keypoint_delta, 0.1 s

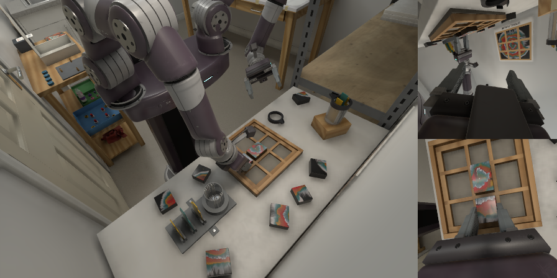R 39 577 368, 36 88 31, 64 1 -77, 41. L 146 476 612, 3 11 -99, 90 -43 -2, 94. Base. Camera 611, -9 77 63, 99 12 0

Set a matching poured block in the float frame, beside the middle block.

R500501500491499512510500489 L500500500
